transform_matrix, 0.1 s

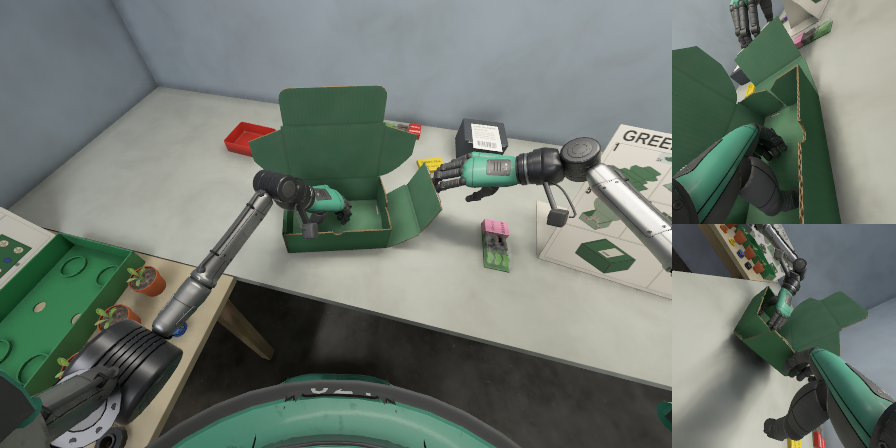R 527 -257 102, 35 20 -91, 9 96 25, 71, tips 15 4 124, 21 90 125, 4 90 125, -12 91 122, -28 92 108. L 492 27 17, 6 3 -100, -51 86 -1, 56, tips 14 -13 124, 21 -84 125, 4 -82 125, -12 -83 121, -28 -86 109. Base. Head 1 51. Camera 102 1 569, 58 2 -81, 2 -100 0
right matrix: -0.931 0.093 0.353 0.527 0.171 0.965 0.199 -0.257 -0.322 0.245 -0.914 0.102; gripper: 0.071; thumb: 0.015 0.004 0.124; index: 0.021 0.090 0.125; middle: 0.004 0.090 0.125; ring: -0.012 0.091 0.122; little: -0.028 0.092 0.108
left matrix: -0.860 -0.506 0.065 0.492 -0.505 0.862 0.029 0.027 -0.071 -0.008 -0.997 0.017; gripper: 0.056; thumb: 0.014 -0.013 0.124; index: 0.021 -0.084 0.125; middle: 0.004 -0.082 0.125; ring: -0.012 -0.083 0.121; little: -0.028 -0.086 0.109
base: 0.000 0.000 0.000
head: 0.024 0.886

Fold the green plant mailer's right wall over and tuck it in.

right matrix: -0.942 0.050 0.331 0.529 0.132 0.964 0.232 -0.230 -0.307 0.262 -0.915 0.106; ring: -0.012 0.090 0.121; little: -0.028 0.093 0.108
left matrix: -0.861 -0.506 0.054 0.490 -0.505 0.862 0.040 0.031 -0.067 0.007 -0.998 0.002; thumb: 0.015 -0.012 0.125; index: 0.021 -0.082 0.126; ring: -0.012 -0.084 0.121
